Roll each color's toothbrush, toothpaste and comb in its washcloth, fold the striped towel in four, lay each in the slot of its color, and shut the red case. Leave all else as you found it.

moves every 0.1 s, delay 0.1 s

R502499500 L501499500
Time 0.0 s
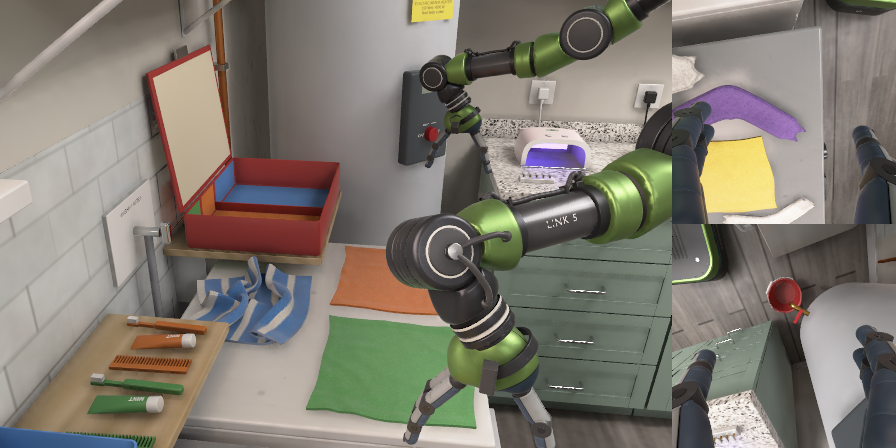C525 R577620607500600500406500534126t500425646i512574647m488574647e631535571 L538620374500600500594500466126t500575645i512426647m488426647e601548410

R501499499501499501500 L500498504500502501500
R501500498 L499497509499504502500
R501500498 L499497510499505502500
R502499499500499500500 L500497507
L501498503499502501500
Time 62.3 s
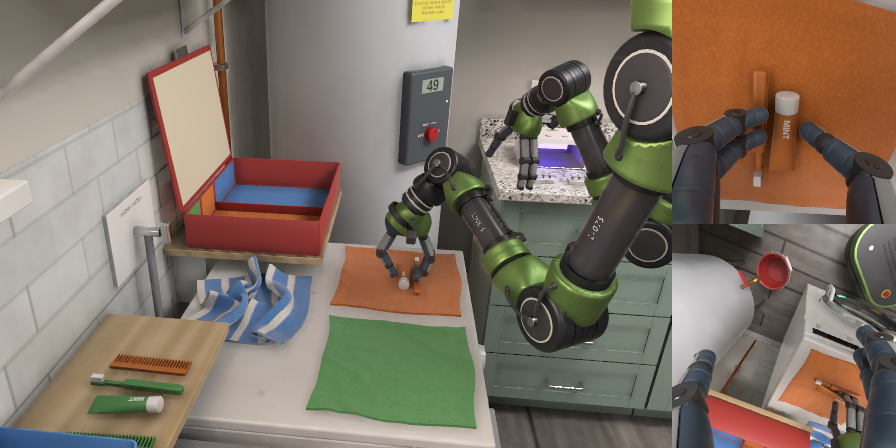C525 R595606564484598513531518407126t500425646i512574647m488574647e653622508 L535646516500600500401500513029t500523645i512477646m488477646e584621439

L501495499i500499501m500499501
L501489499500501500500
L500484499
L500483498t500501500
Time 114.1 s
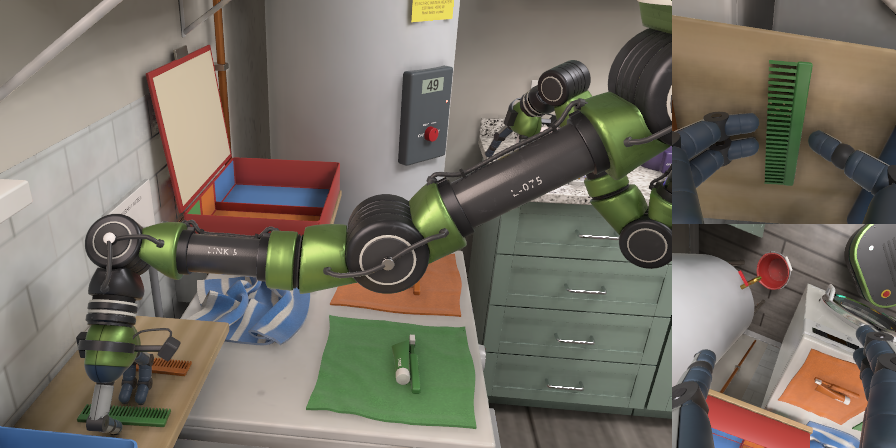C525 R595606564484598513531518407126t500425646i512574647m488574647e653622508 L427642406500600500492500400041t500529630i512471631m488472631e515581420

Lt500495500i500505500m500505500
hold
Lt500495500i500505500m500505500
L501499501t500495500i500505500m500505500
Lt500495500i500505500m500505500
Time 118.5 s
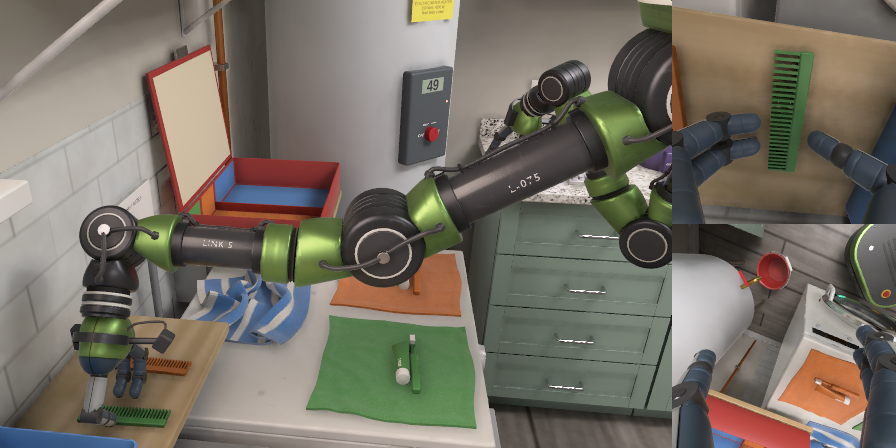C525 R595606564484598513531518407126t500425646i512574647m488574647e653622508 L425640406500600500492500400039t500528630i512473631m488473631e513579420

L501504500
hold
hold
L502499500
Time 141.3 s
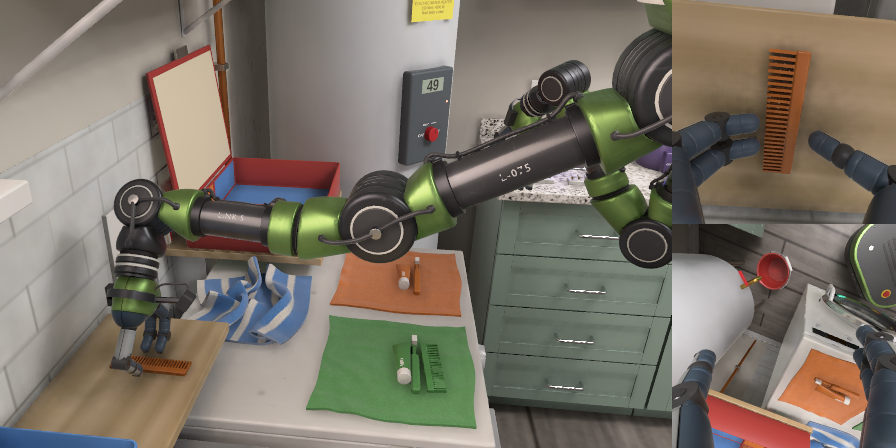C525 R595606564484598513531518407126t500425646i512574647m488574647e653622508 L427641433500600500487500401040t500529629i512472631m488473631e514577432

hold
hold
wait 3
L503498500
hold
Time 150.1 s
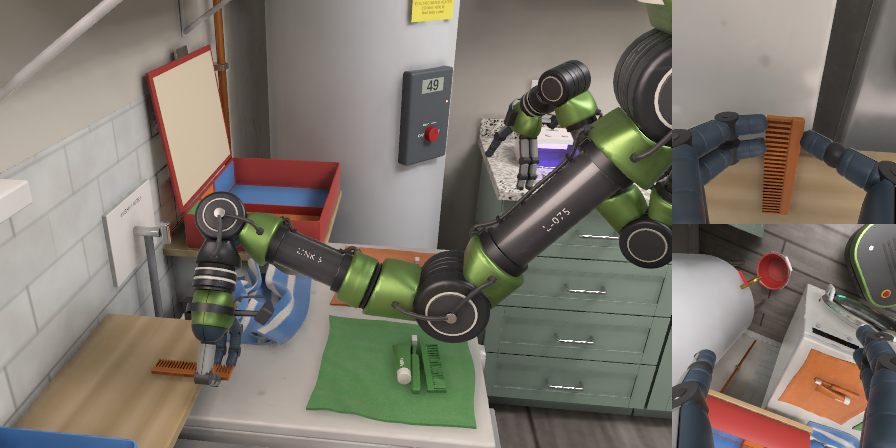C525 R595606564484598513531518407126t500425646i512574647m488574647e653622508 L455643429500600499487500401026t500522629i512479630m488479630e540606428

L502494500
L502491500501501501500
L502488500
L503488500
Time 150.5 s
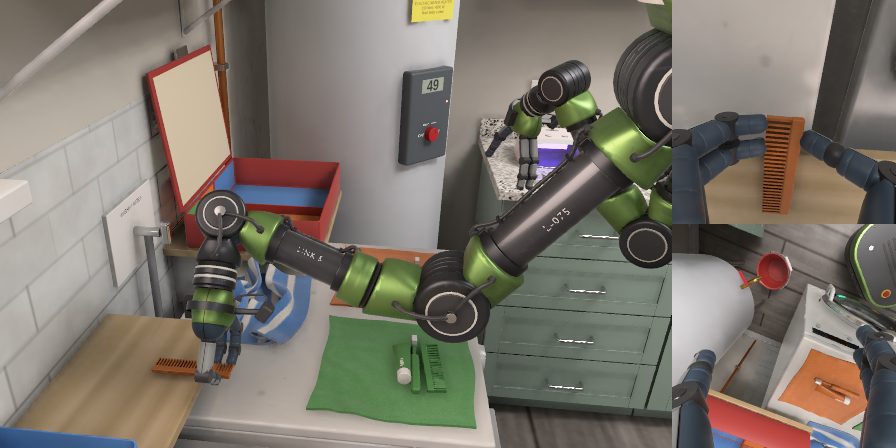C525 R595606564484598513531518407126t500425646i512574647m488574647e653622508 L455641429500600500486500401026t500522629i512479630m488479630e540606428

L504488501500500501500
L504488501500500502500
L505490502
L505491501500501502500
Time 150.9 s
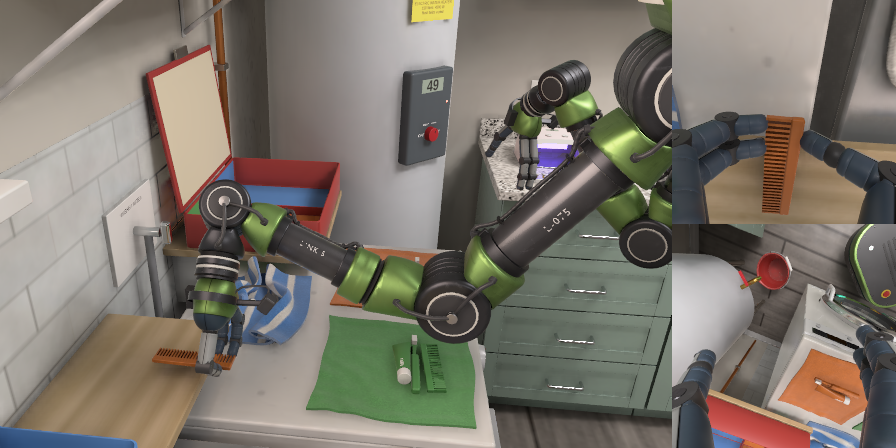C525 R595606564484598513531518407126t500425646i512574647m488574647e653622508 L456637429498600500486500401026t500522629i512479630m488479630e541607428

L505492501
L505493502500502501500
L507495503500502501500
L510496505500504501500
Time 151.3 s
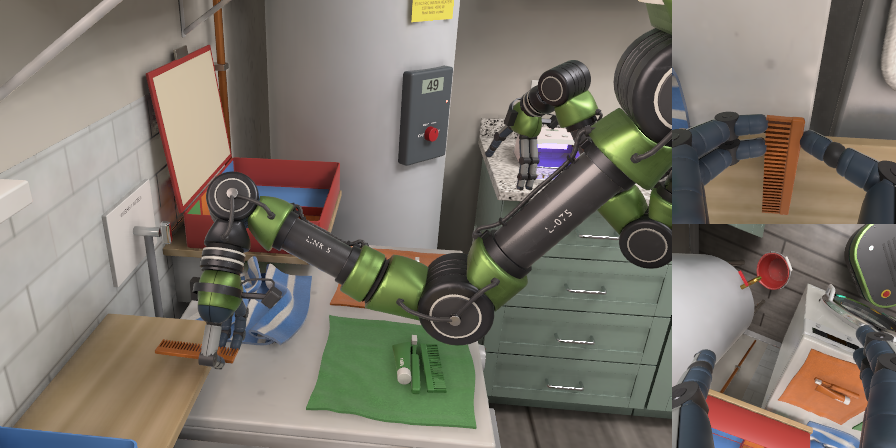C525 R595606564484598513531518407126t500425646i512574647m488574647e653622508 L457635430497600500484500401026t500522629i512479630m488479630e542608428

L513496508500506501500
L516496511500508501500
L520497514500511502500
L523497517499513502500
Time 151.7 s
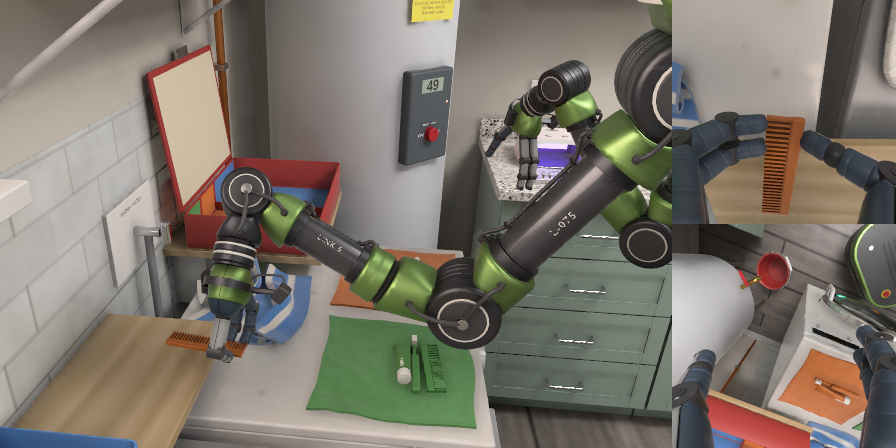C525 R595606564484598513531518407126t500425646i512574647m488574647e653622508 L462634432495600501477500403026t500522629i512479630m488479630e547611429

L526497520499515502500
L528497522499516501500
L530497524499518501500
L532497525499519502500
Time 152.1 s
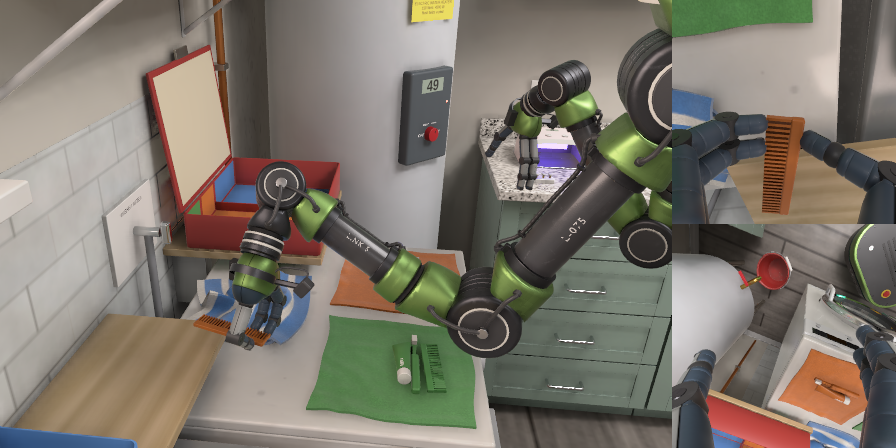C525 R595606564484598513531518407126t500425646i512574647m488574647e653622508 L470633439493600500460498408026t500522629i512479630m488479630e556615430

L533498527499520502500
L534498528499520502500
L534498528499520502500
L535498528500520502500
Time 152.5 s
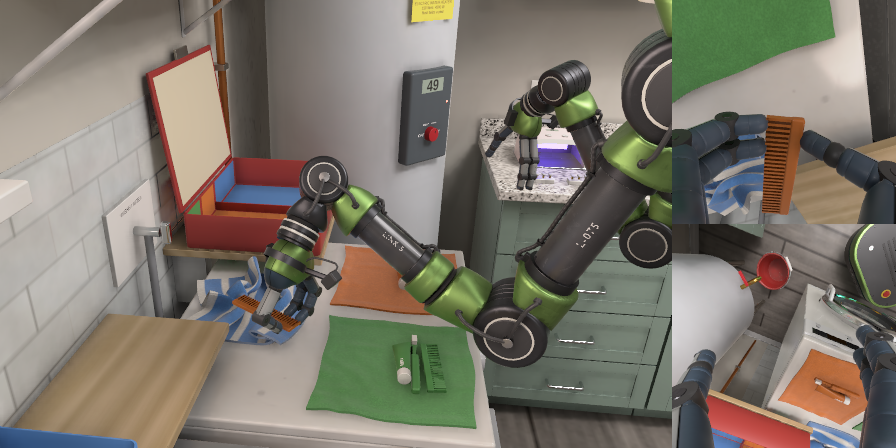C525 R595606564484598513531518407126t500425646i512574647m488574647e653622508 L482633449491600501439495421026t500522629i512479630m488479630e567619429

L534499528500519502500
L533499528500519501500
L531499527499518501500
L530499526499517502500
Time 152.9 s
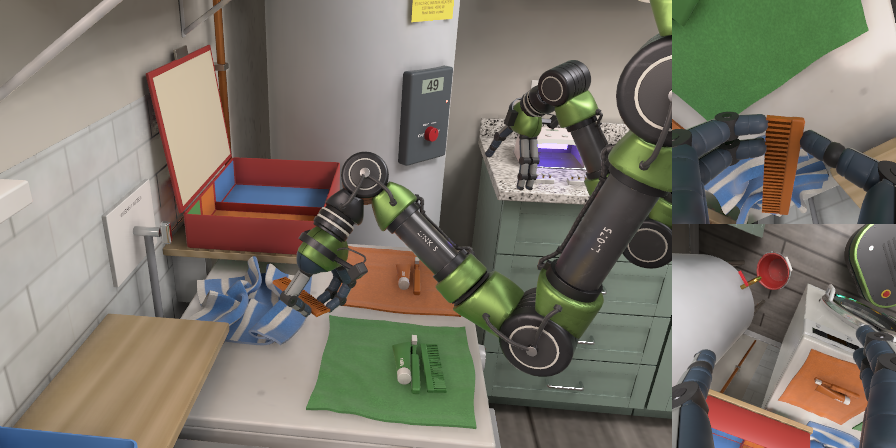C525 R595606564484598513531518407126t500425646i512574647m488574647e653622508 L493632459489599502422493437026t500522629i512479630m488479630e576622428

L529500526499515502500
L528500525499514502500
L528501525499513501500
L527501525499513502500
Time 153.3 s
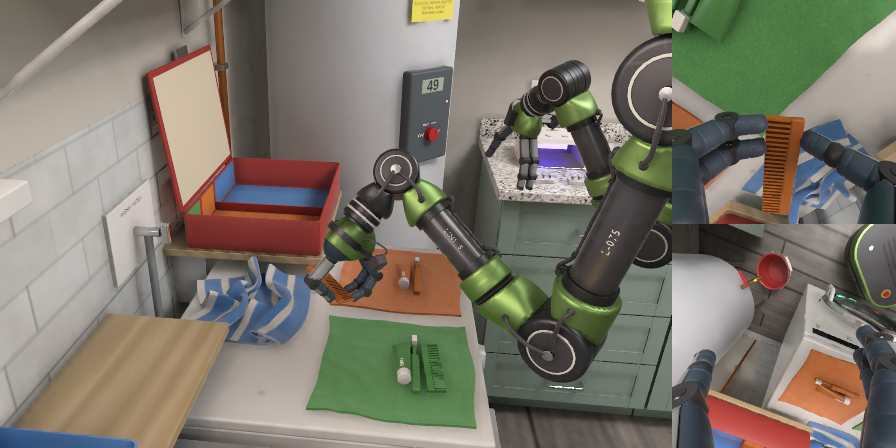C525 R595606564484598513531518407126t500425646i512574647m488574647e653622508 L503632468487599502412490453026t500522629i512479630m488479630e582623426

L527503525499513502500
L527503525499513502500
L527504525499513502500
L528505526498513502500
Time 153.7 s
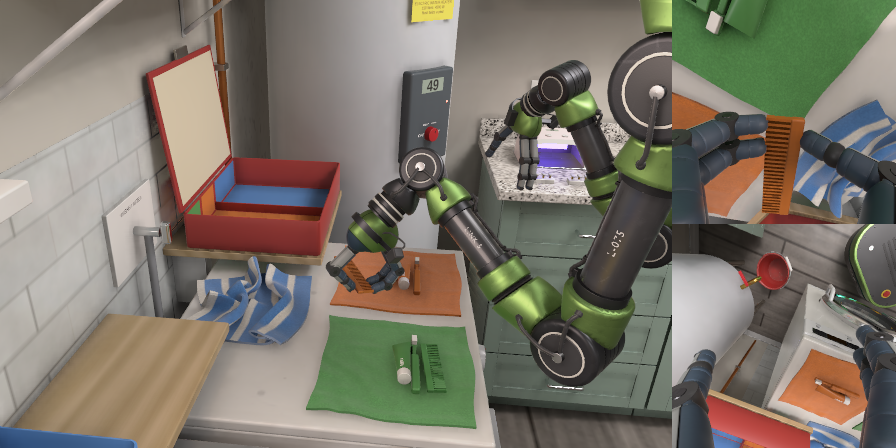C525 R595606564484598513531518407126t500425646i512574647m488574647e653622508 L512634477485599503406487467026t500522629i512479630m488479630e587624424

L527506527498513502500
L528506527498512502500
L527507527499512502500
L527507527499512503500
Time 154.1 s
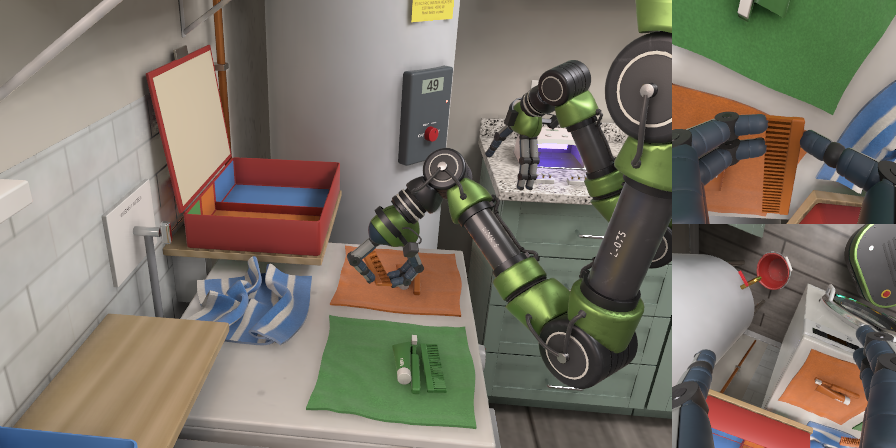C525 R595606564484598513531518407126t500425646i512574647m488574647e653622508 L522636487483598502403483482026t500522629i512479630m488479630e589624424

L527508528498512503500
L528508528498511503500
L528508528498511503500
L527508528498511504500
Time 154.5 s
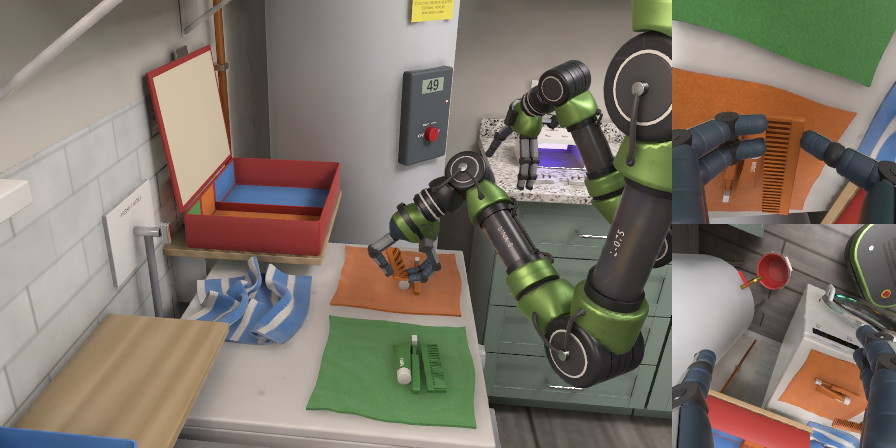C525 R595606564484598513531518407126t500425646i512574647m488574647e653622508 L531639497479598503402479497026t500522629i512479630m488479630e591624424

L527509529498511504500
L526509527498510504500
L519506519499507502500
hold
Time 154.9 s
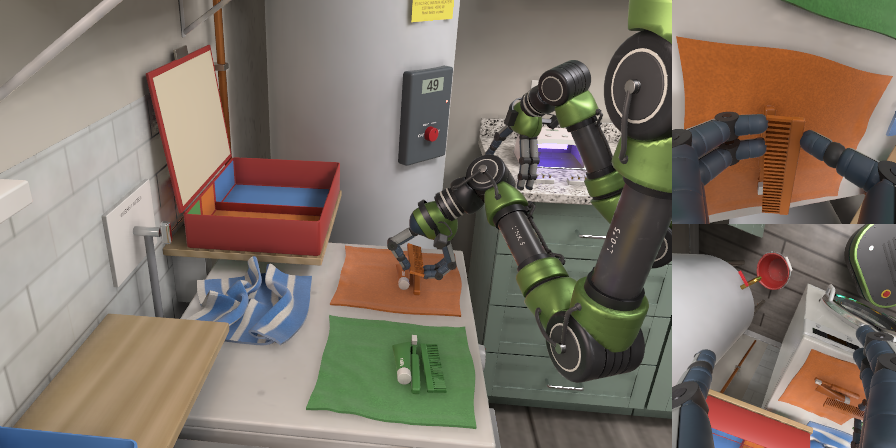C525 R595606564484598513531518407126t500425646i512574647m488574647e653622508 L540642507474597503404474510026t500522629i512479630m488479630e591624426

hold
hold
hold
hold
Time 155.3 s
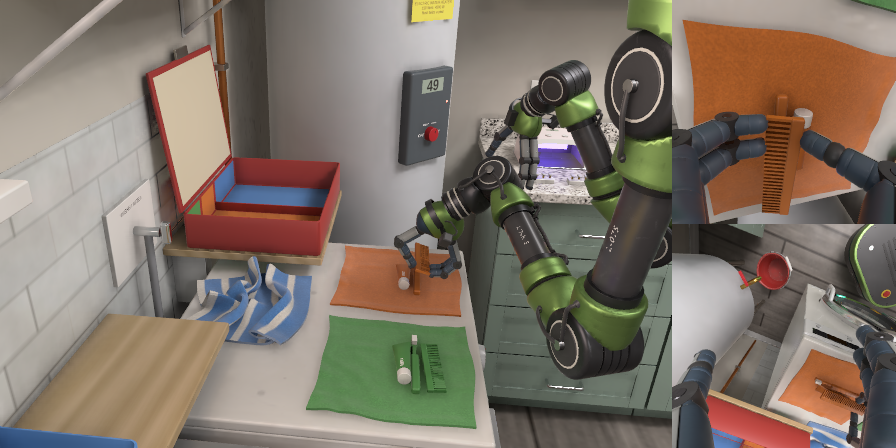C525 R595606564484598513531518407126t500425646i512574647m488574647e653622508 L541642508474597503404474512026t500522629i512479630m488479630e591624426

hold
L499500499
hold
hold
L500500499
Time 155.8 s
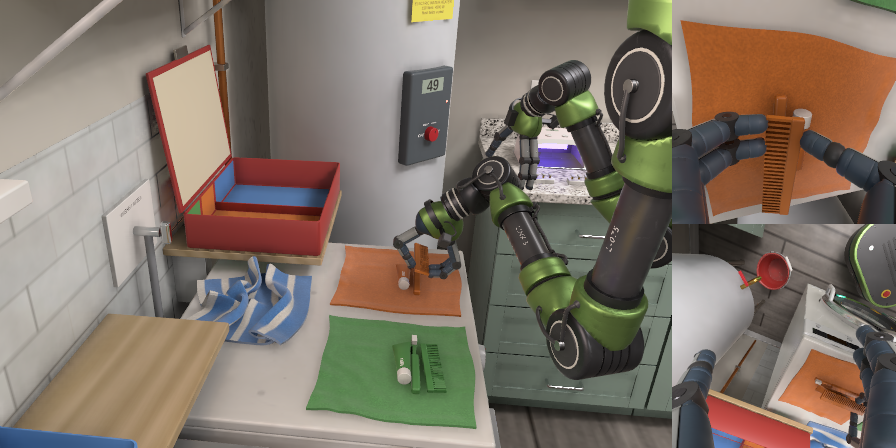C525 R595606564484598513531518407126t500425646i512574647m488574647e653622508 L541642508475597503404474512026t500522629i512479630m488479630e591624426

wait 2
L504503499
L507507499500501500500
L509509499
L509509499500501499500
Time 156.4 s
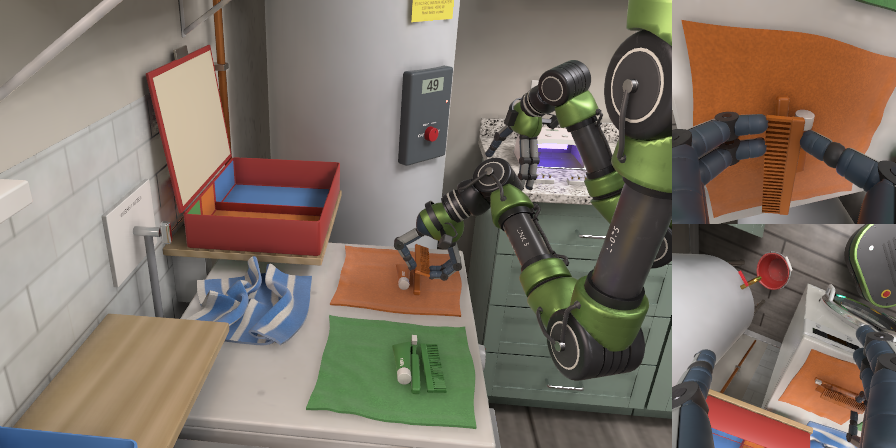C525 R595606564484598513531518407126t500425646i512574647m488574647e653622508 L542644508475597503404474512026t500522629i512479630m488479630e592624425

L508508499
L506508499500501499500
L504507500
L502507500500500499500
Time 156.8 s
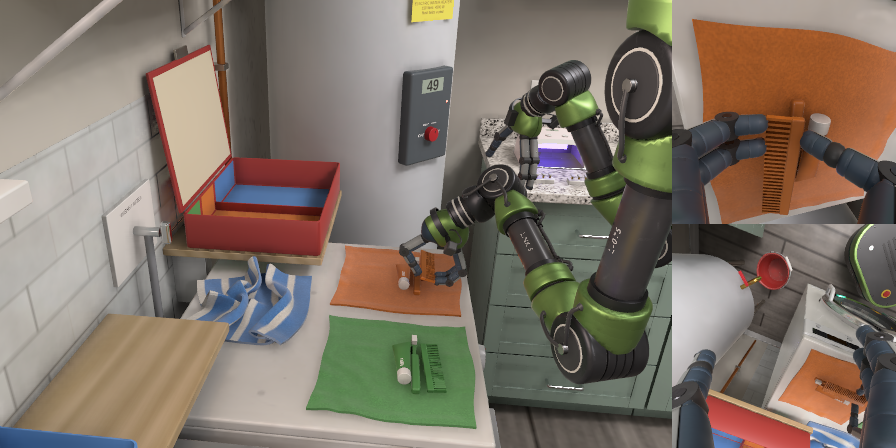C525 R595606564484598513531518407126t500425646i512574647m488574647e653622508 L545647508475597503404475513026t500522629i512479630m488479630e592624423

L502506499
L501506499500500499500
L501505499
L501504499500500499500
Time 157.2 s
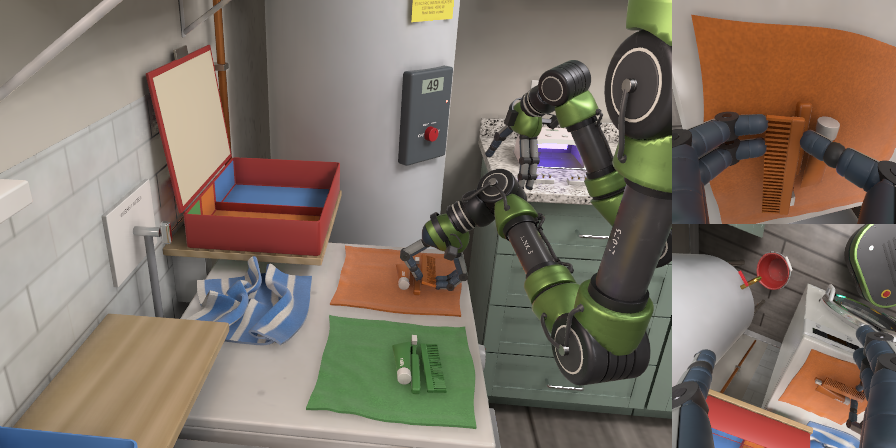C525 R595606564484598513531518407126t500425646i512574647m488574647e653622508 L545650508477597503404476513026t500522629i512479630m488479630e592624423

hold
hold
hold
Lt500497499
Lt500499500i500501500m500501500
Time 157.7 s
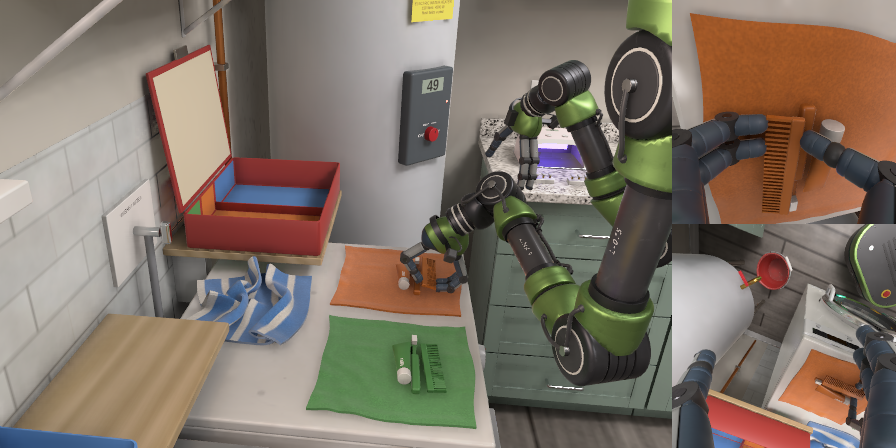C525 R595606564484598513531518407126t500425646i512574647m488574647e653622508 L545650508477597503404477513026t500522629i512479630m488479630e592624423

Lt500501500i500499500m500499500
Lt500502500i500498500m500498500
Lt500503500i500496500m500496500
Lt500504500i500495500m500495500
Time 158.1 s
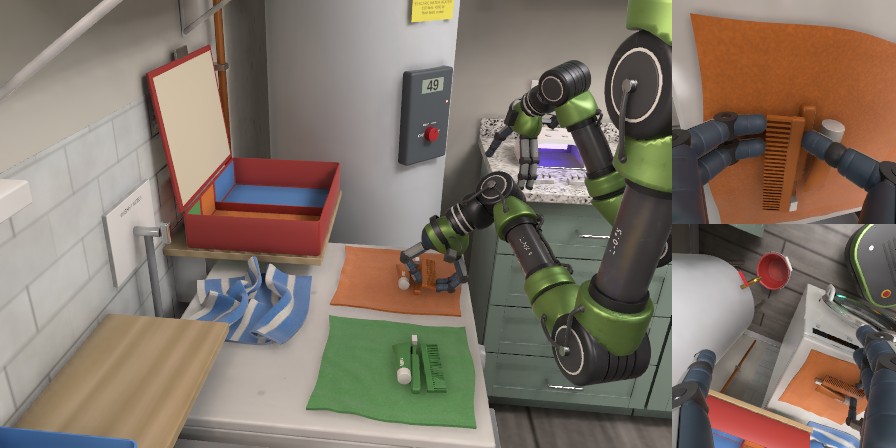C525 R595606564484598513531518407126t500425646i512574647m488574647e653622508 L545650508477597503404477513030t500524629i512477630m488477631e592624423

Lt500504500
L500500499t500503500i500497500
Lt500502500
hold
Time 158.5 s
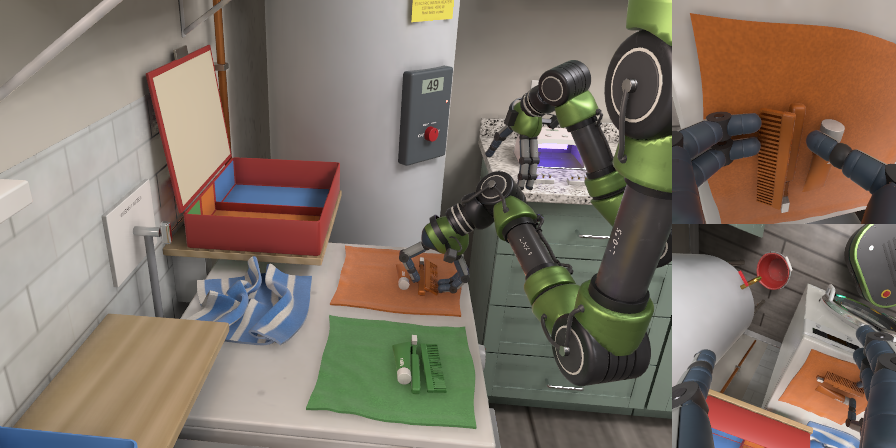C525 R595606564484598513531518407126t500425646i512574647m488574647e653622508 L545651508477597503404477513039t500528629i512472631m488473631e592624423

Lt500501500
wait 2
R501497499 L500497499
R501491499e500491500 L500490499e500491500
R500481499e500482500 L501481500e500482500
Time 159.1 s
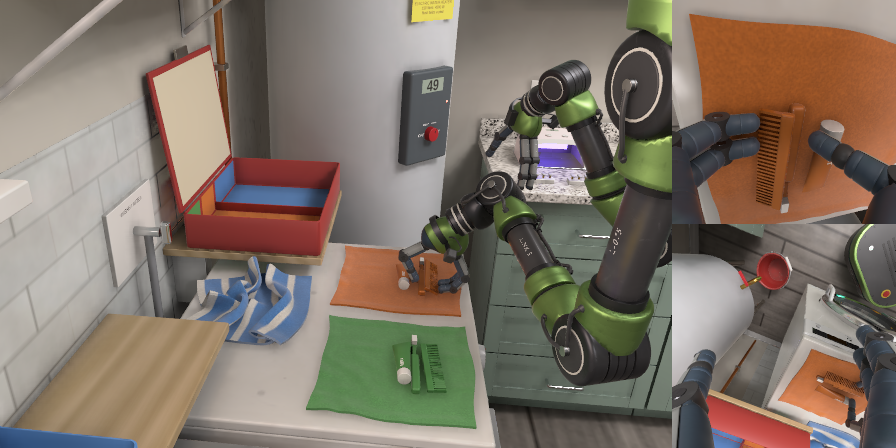C525 R595605564484598513531518407126t500425646i512574647m488574647e653621509 L545650508477597503404477513040t500529629i512472631m488472631e592623423

R500473499e499474501 L501473500e500474501
R501469499e496472503 L501469499e500473501
R501469499e496473503 L500469499e500474501
R501472499e498474502 L500472499e500474501
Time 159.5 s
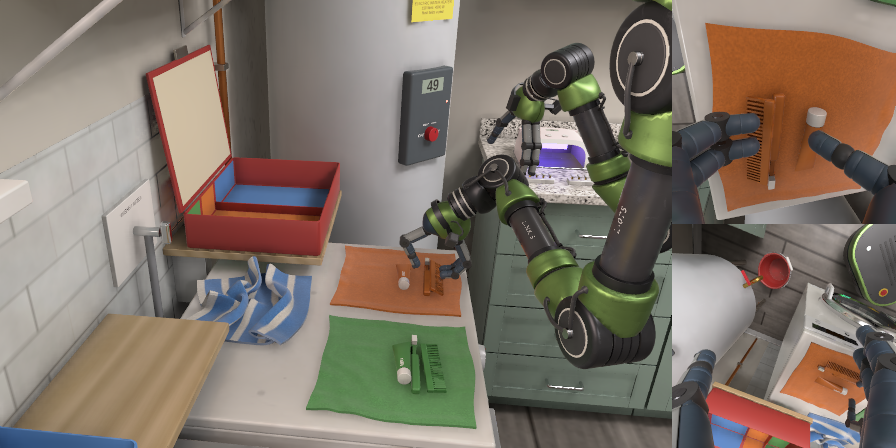C525 R595595564484598513531518407126t500425646i512574647m488574647e652612509 L545640508477597503404477513040t500529629i512472631m488472631e592614423

R500478499e503475498 L500479499e500475499
Re505483497 L501488499e500482498
hold
L501499499
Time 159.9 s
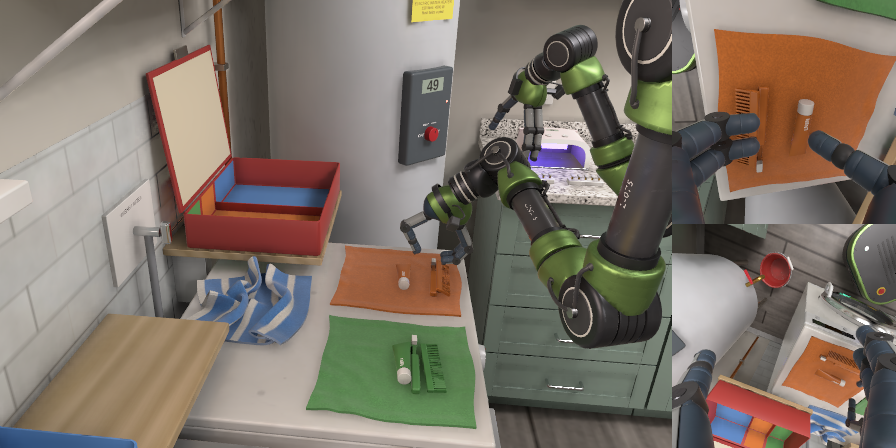C525 R595590564484598513531518407126t500425646i512574647m488574647e653606508 L545634508477597503404477513040t500529629i512472631m488472631e592608423

hold
hold
hold
hold
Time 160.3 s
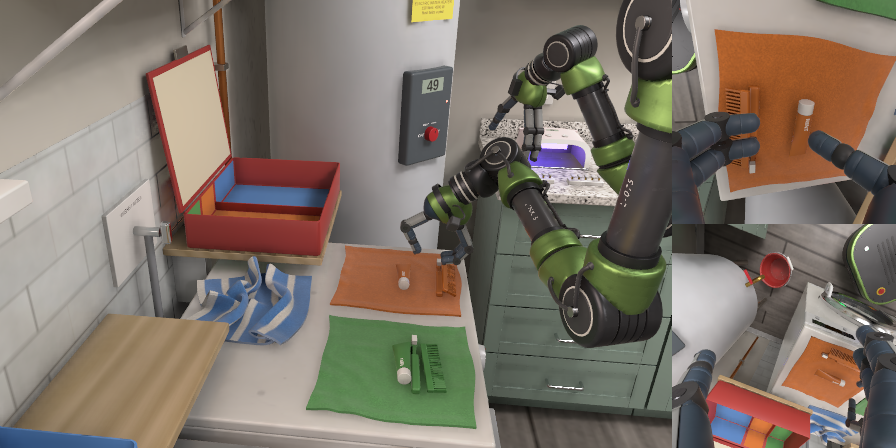C525 R595590564484598513531518407126t500425646i512574647m488574647e653606508 L545634508477597503404477513040t500529629i512472631m488472631e592608423

hold
hold
B499500505
B496501516
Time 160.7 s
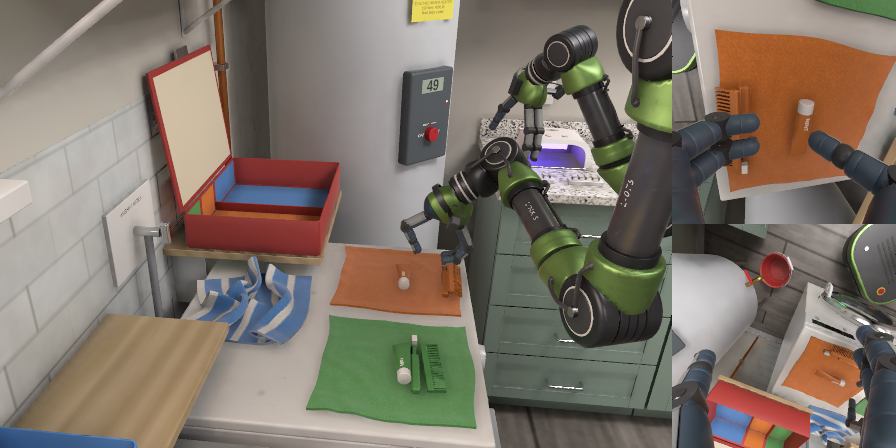C525 R595590564484598513531518407126t500425646i512574647m488574647e653606508 L545634508477597503403477513040t500529629i512472631m488472631e592608423

B493502530
B491502543
B488502554
B486502563
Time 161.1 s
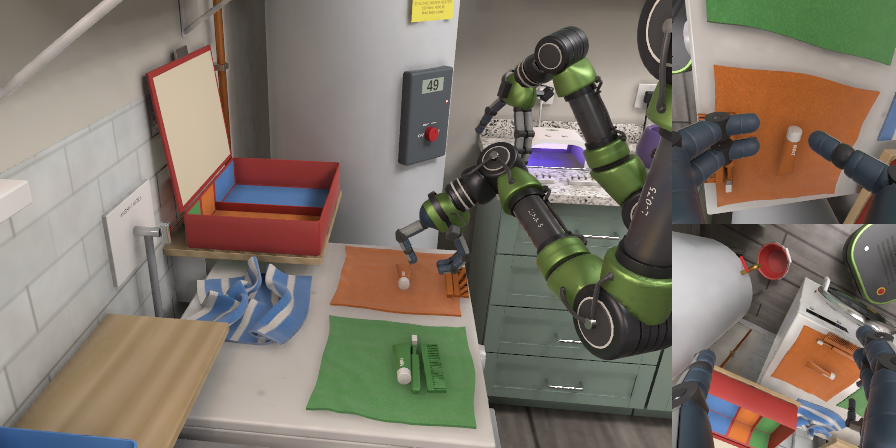C525 R583590554482598511542518411126t500425646i512574647m488574647e647606506 L540634492477597500403477501040t500529629i512472631m488472631e597608414

B484503571
B483503576
B482503578
B483503578
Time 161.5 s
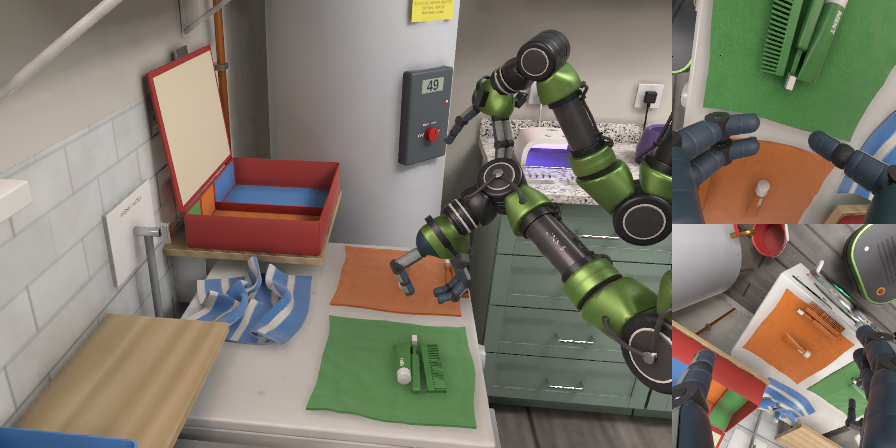C525 R565590533481598507560518422126t500425646i512574647m488574647e638606499 L537634463478597495405477481040t500529629i512472631m488472631e609608398

B484503575
B485503569
B486502561
B488502551
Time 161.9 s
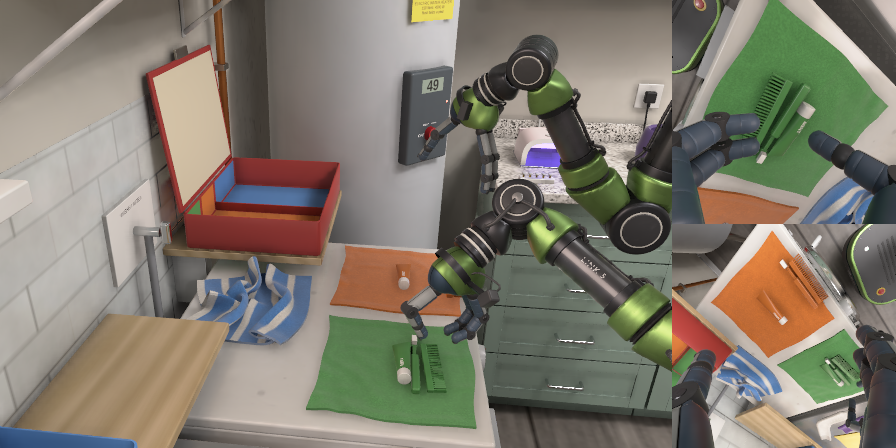C525 R553590509480598503575518436126t500425646i512574647m488574647e631606491 L539634435479597491410477462040t500529629i512472631m488472631e623608387

B491502540
B495501527
B498500513
hold
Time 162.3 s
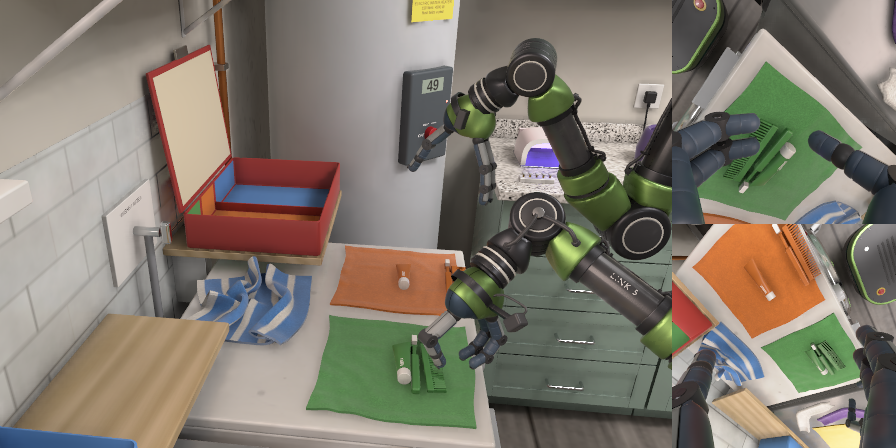C525 R549590499479598502580518442126t500425646i512574647m488574647e628606488 L541634424480597489414477454040t500529629i512472631m488472631e629608383

hold
hold
hold
hold
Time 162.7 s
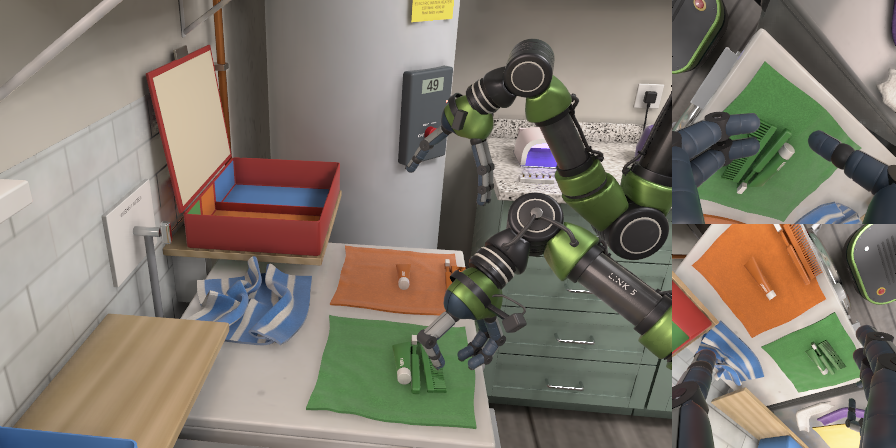C525 R549590499479598501580518442126t500425646i512574647m488574647e629606488 L541634425480597489414477454040t500529629i512472631m488472631e629608383

hold
hold
hold
Lt500504505i500496504m500496504
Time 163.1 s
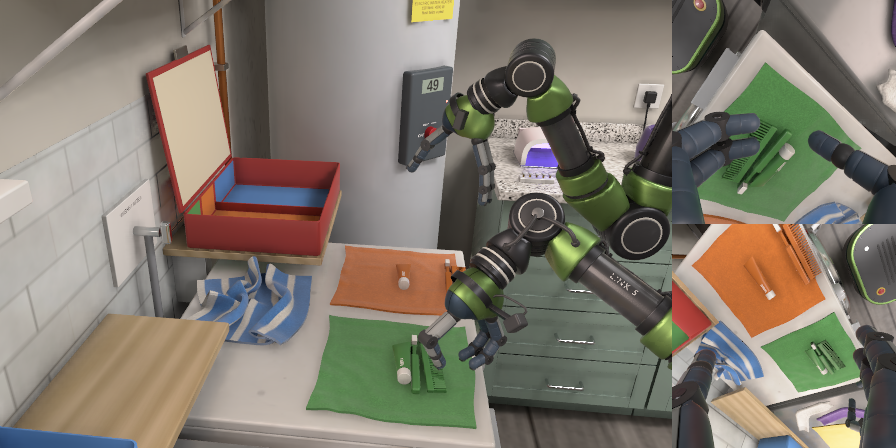C525 R549590499479598501580518442126t500425646i512574647m488574647e629606488 L541634424480597489414477454040t500529629i512472631m488472631e629608383

Lt500517513i500484512m500483512
Lt500533516i500467516m500467516
Lt500537511i500466512m500465512
Lt500525504i500472503m500472503
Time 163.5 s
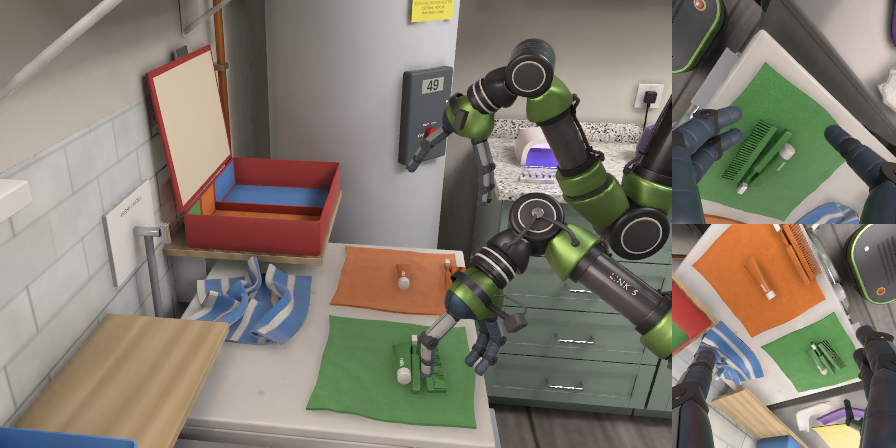C525 R549590499479598501580518442126t500425646i512574647m488574647e629606488 L541634424480597489414477454103t500560646i512441647m488441647e629608383

hold
Lt500506499i500493499m500494499
Lt500504499
R501500499t500502500i500498500m500498500 Lt500500499i500502500m500502500
R503507493501498501500t500503501i500498501m500498501 L503499499500503501500t500497501i500504501m500503501
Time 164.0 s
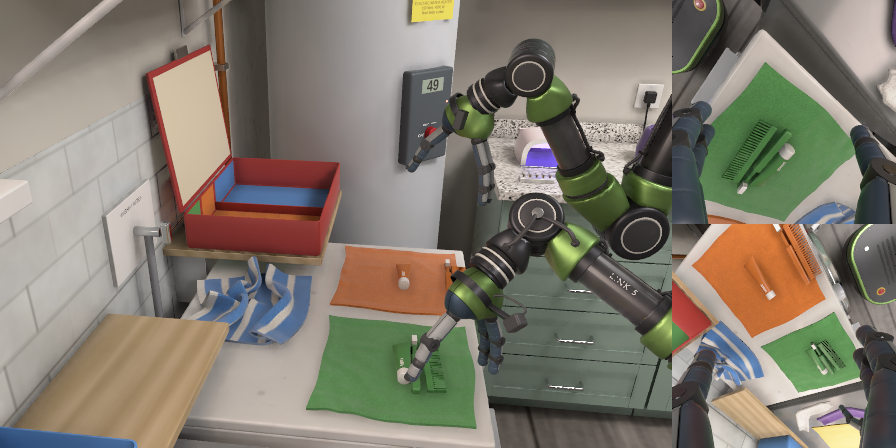C525 R549590499479598501580518442126t500425646i512574647m488574647e629606488 L541634424480597489414477454126t500574646i512426646m488426647e629608383

R505516485503495501500t500501500i500499500m500499500 L505499499499506502500t500498500i500502500m500501500
R507524478504493502500t500504500i500496500m500496500 L508500499499509503500t500498501i500502501m500501501
R508526475505492502500 L509500499499510503500t500491503i500507502m500507502
R508527476504493503500t500504499i500496499m500496499 L508501499499510503500t500496500i500504500m500504500
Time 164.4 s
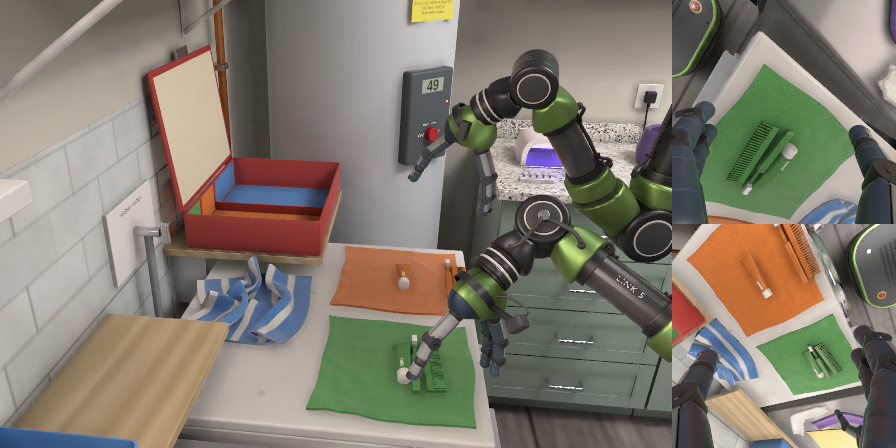C525 R550596494478597504583521448123t500429646i512570647m488570647e639607487 L543634424477597490412475461125t500571646i512430647m488429647e633608380

R507526477504493503500t500504499i500497499m500497499 L507502500499510503500t500496499i500505499m500504499
R506526478504493503500t500504500i500496500m500496500 L507503500499510503500t500501498i500501499
R506526479504493503500t500505500i500495500m500495500 L507502500499509503500t500498499i500503499m500504499
R506525480503493503500t500505500i500495500m500495500 L507503499499509503500t500497499i500504499
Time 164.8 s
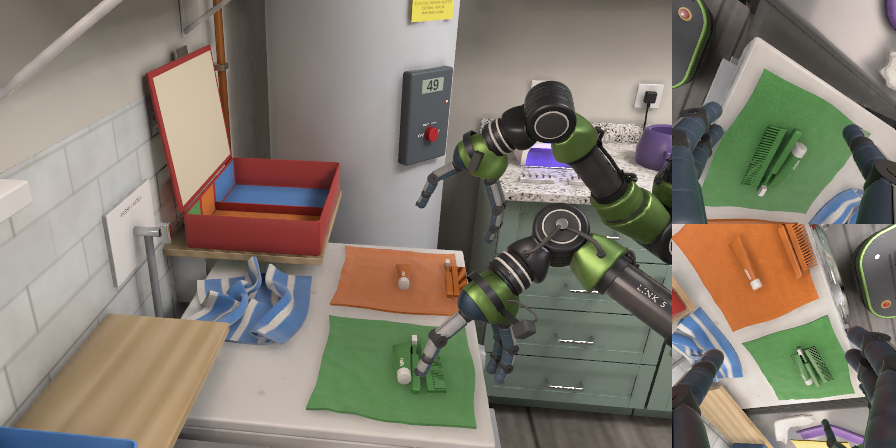C525 R552605486474596507586526456114t500434645i512565647m488565647e650608488 L545635424472596491408471472114t500566646i512435647m488435647e637608375

R506525480503494503500t500505500i500495500m500495500 L507503499500509503500t500496500m500504500
R506524481503494503500t500505500i500495500m500495500 L507503499500508503500t500496500i500505500m500504500
R506524482503494503500t500502500i500498500m500498500 L507503499500508503500t500495500i500506500m500504500
R506523483503494503500t500510501i500493501m500493501 L507504499499508503500m500504500
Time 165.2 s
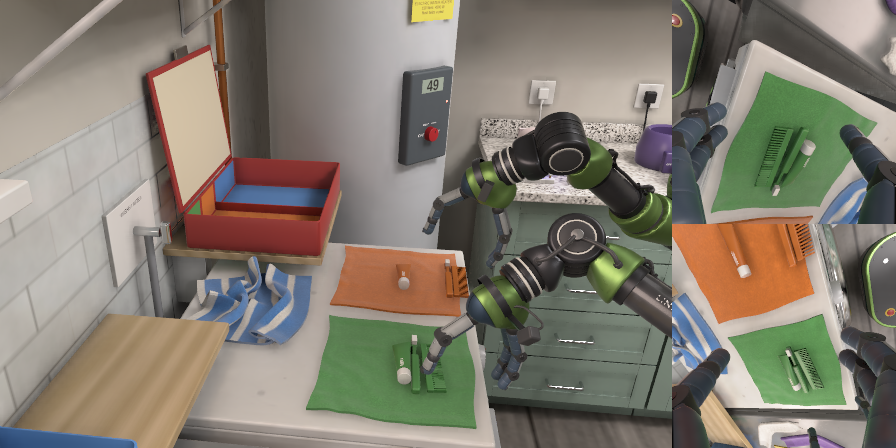C525 R554614479471595509588531464101t500441645i512558647m488558647e659607491 L547636424468595494407468482104t500561646i512441646m488440647e641607371

R506523484502495503500t500505500i500495500m500495500 L506504499500508503500t500496500i500505500m500504500
R506522485502495503500t500504500 L506504499500507503500t500496500i500504500m500504500
R506522487502495503500i500500499m500500499 L506504499500506503500t500495500i500505500m500504500
R505521488502495504500t500509500i500494500m500494500 L506504499500506503500t500496500m500504500
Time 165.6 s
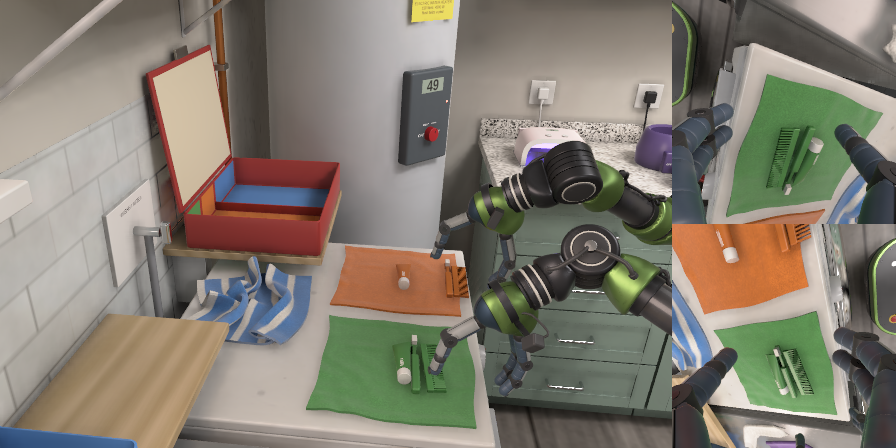C525 R555622474467594510589535471090t500447646i512553647m488553647e665606494 L549638424465594496407465491093t500556646i512447646m488445647e645607367

R505521489502495504500t500504500i500495500m500495500 L506504500500506504500t500495500i500504500m500505500
R505520491501496504500t500501500i500497500m500497500 L505505499500506504500t500495500m500505500
R505520492501496503500t500506500i500494500m500494500 L505505499500505503500t500495500i500504500m500505500
R505520493501496503500t500500499i500499500m500499500 L505506499500505503500t500499500i500502500m500501500
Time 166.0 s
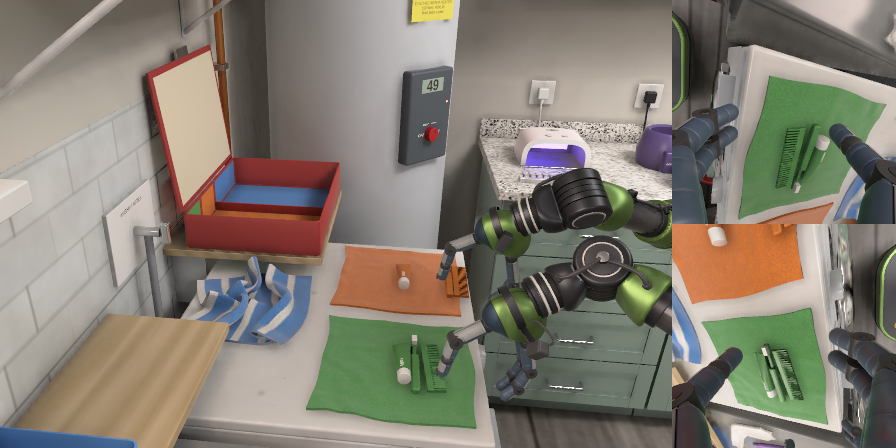C525 R557630470462592510589539476081t500451646i512549647m488549647e669605498 L550639424461592499408461497083t500550646i512451646m488450647e649606363

R505520494501496503500t500505499i500496500m500496500 L505506499500504503500t500495500i500506500m500504500
R505519494500497504500t500501500i500499500m500499500 L505507499500505503500t500499500i500501500m500501500
R504518495500497504500t500505500i500496500m500496500 L505507499500504503500t500494500i500505500m500505500
R504517495500497504500t500501500i500499500m500499500 L504508499500504503500t500499500i500501500m500501500
